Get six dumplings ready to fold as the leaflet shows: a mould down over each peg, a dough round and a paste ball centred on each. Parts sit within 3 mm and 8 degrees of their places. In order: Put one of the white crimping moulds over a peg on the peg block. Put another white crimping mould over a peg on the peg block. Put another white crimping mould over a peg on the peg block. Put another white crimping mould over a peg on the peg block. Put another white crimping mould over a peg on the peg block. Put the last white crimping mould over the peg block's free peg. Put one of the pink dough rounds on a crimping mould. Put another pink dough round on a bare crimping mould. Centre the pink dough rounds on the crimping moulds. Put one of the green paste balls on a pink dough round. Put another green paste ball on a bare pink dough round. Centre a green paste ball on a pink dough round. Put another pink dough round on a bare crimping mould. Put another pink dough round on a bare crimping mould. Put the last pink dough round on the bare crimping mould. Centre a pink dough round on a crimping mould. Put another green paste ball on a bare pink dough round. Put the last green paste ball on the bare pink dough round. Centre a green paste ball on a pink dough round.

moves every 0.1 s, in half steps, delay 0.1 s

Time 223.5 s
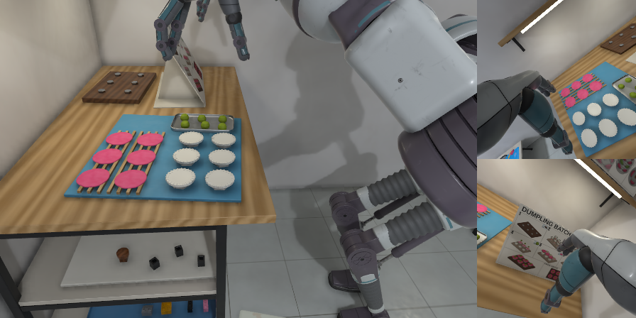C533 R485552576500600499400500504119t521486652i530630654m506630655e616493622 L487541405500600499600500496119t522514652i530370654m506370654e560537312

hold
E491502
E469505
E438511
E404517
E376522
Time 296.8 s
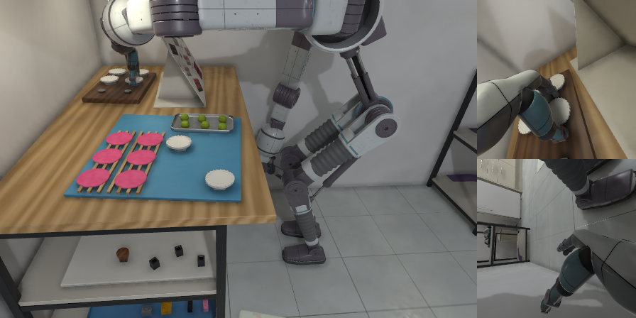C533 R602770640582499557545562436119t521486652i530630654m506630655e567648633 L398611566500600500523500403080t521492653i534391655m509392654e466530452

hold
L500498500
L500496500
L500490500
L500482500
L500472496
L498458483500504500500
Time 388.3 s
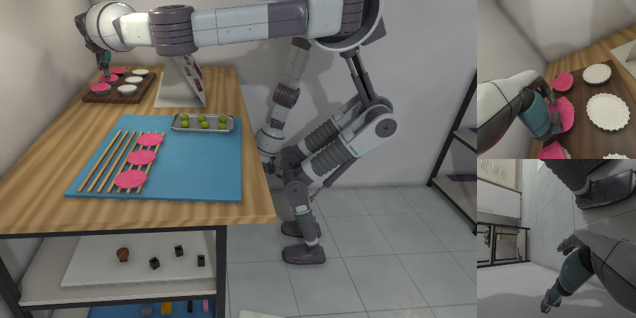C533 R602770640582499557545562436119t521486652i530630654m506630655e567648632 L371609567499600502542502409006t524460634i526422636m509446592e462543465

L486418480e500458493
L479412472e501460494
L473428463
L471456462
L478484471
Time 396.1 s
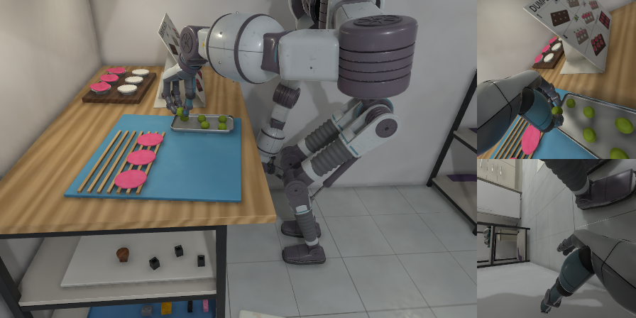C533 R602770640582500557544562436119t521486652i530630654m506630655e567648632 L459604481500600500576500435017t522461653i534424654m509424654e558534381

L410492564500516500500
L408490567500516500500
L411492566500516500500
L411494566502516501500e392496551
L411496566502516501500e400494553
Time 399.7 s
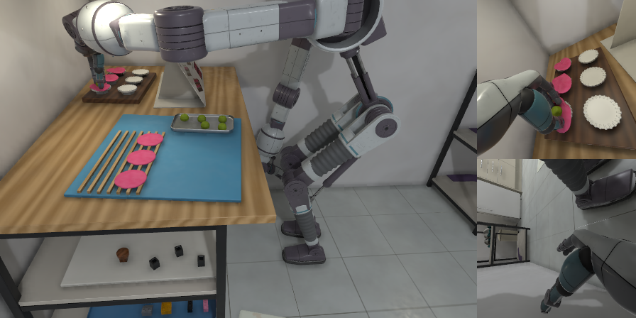C533 R602770640582499557545562436119t521486652i530630654m506630655e567648632 L374607541500600500542500409031t522467653i534417655m509416654e469541446

L501478498
L510460494501502498500e504476489
L525450484
L549456466504504498500
L574472448505504496500
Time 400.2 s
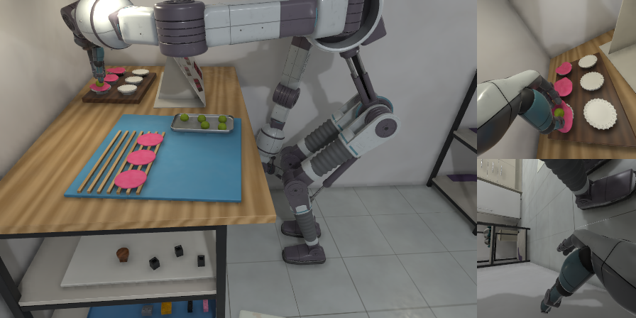C533 R602770640582499557545562436119t521486652i530630654m506630655e567648632 L377600540500600500541500409031t522468653i534416655m509416654e471537443

L584488438506506494500e558496411
L587498437506506494500e561498415
L588502440506506494500e566504418
L589504441506506494500e567508423
L588506440506506494500e570508427
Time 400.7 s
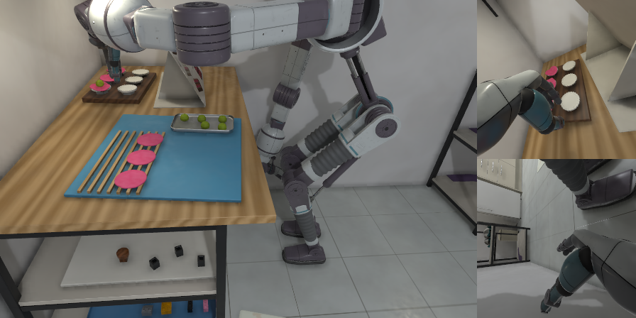C533 R602770640582499557545562436119t521486652i530630654m506630655e567648632 L396596527503600505538503407031t522468653i534416655m509416654e486536421

L589510438504506493500e572508431
L588510440504506493500e575508434
L588512440506506494500e576510440
L588516440506504494500e579508444
L588516440506504494500e581506447
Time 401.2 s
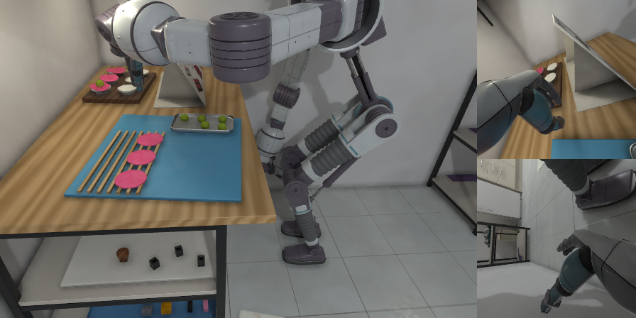C533 R602770640582499557545562436119t521486652i530630654m506630655e567648633 L422597510507599509533507406031t522468653i534416655m509416654e506538403

L588520440504506493500e584506449
L588520440504506493500e583504456
L586522439506506494500e586500459
L582522441506506494500e583496465
L570522450504504493500
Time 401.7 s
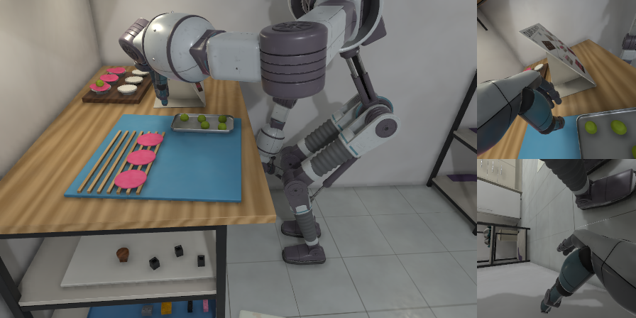C533 R602770640582499557545562436119t521486652i530630654m506630655e567648632 L444601496510599513529509405031t522468653i534416655m509416654e529539389

L553520464503504495500
L533518480
L515516490
L504510498
hold
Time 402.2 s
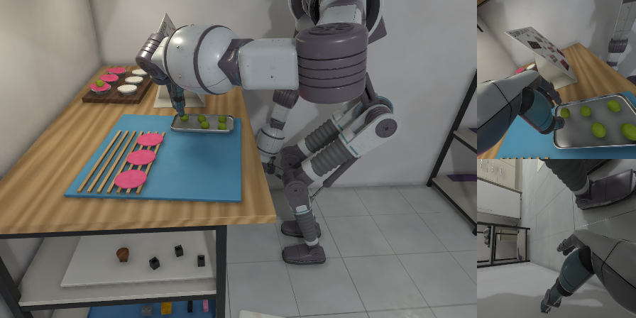C533 R602770640582499557545562436119t521486652i530630654m506630655e567648632 L458606487513598516527512404031t522468653i534416655m509416654e542538385

hold
hold
L506512506
L512524511
L512530511
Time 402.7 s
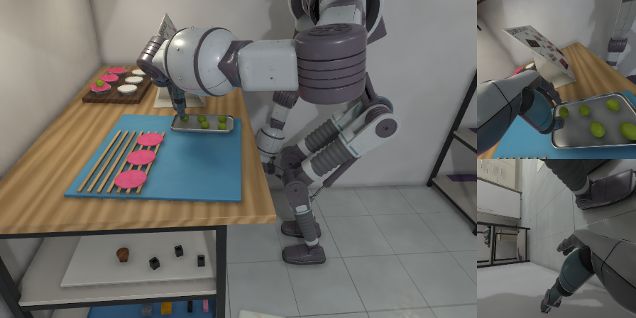C533 R602770640582499557545562436119t521486652i530630654m506630655e567648632 L459608487514598516527511404031t522468653i534416655m509416654e542539385

L508528507t500499500i500501500m500501500
L504522505m500502500
L503516502
hold
L500504500
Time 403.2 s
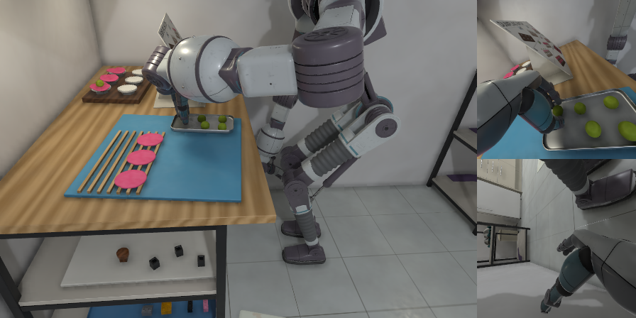C533 R602770640582499557545562436119t521486652i530630654m506630655e567648632 L461614489514598516527511404028t522466653i534417655m509418654e541540385

hold
Lt500497500i500504500m500503500
Lt500495500i500506500m500504500
Li500506500m500504500
Lt500495500i500504500m500504500
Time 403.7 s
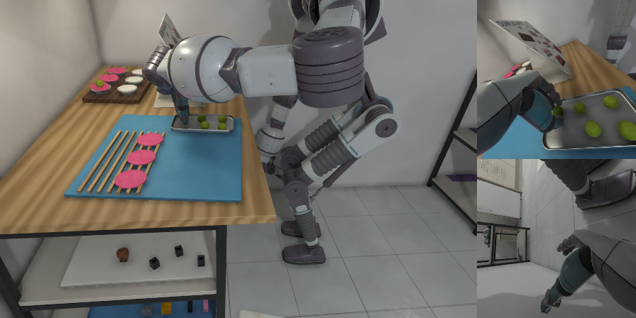C533 R602770640582499557545562436119t521486652i530630654m506630655e567648632 L461614489514598515527511404023t522464653i534421655m509420654e541540385

Lt500498500m500501500
Lt500496499i499503499m500501499
L500498500t500496499m500502499
L500490500m500502500
L500480500
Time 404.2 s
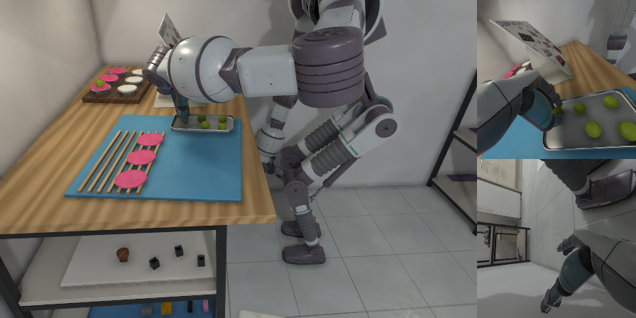C533 R602770640582499557545562436119t521486652i530630654m506630655e567648632 L461614489514598515527511404016t522460653i533425654m509423654e542540385

L500472500
L500476500i500502500
L500488500
hold
Lm500501500
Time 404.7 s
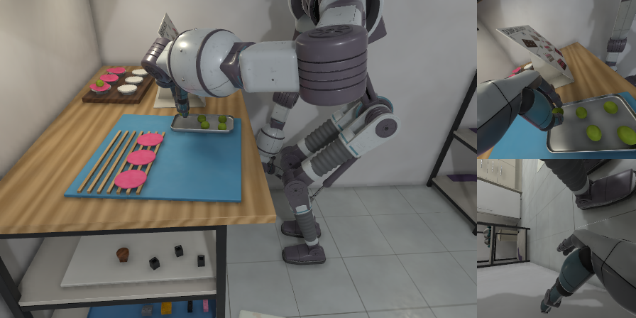C533 R602770640582499557545562436119t521486652i530630654m506630655e567648632 L461609489514598516527512404014t522459653i533426655m509424654e542539385

Lt500497500
L499490502
L495472504m500501499
L477464517i500502500m500502500
L451470537t500499500e443494518
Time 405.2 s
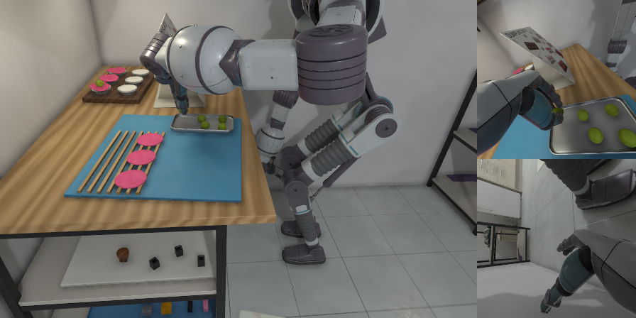C533 R602770640582499557545562436119t521486652i530630654m506630655e567648632 L460605489514598516527512404012t522458653i533426655m509425654e542539385

L430482554m500501500
L415490564500498500500m500501500
L412496569
L411496571500498500500
L411496571e403506560
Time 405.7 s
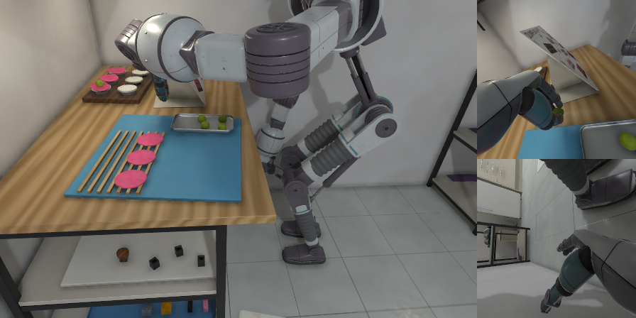C533 R602770640583500557544562436119t521486652i530630654m506630655e567648633 L440601504515598516528511405012t522459654i533427655m509426655e521540394

L410496573502496501500e412504560
L413496575501496503500e417504563
L417496577i500501500e419504569
L419496580501498503500e420504574
L423498585501496503500e427504575
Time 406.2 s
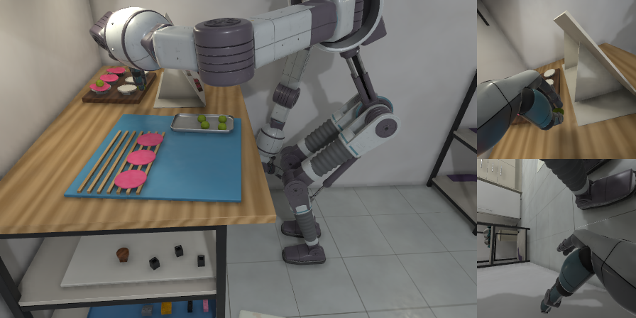C533 R602770640583499556544562436119t521486652i530630654m506630655e567648632 L418600522515598516529511405012t522459654i533428655m509426655e496542411

L427500587e428500581
L430498589499498502500
L434500591499496502500
L436500595e444504590
L441500598e445498595
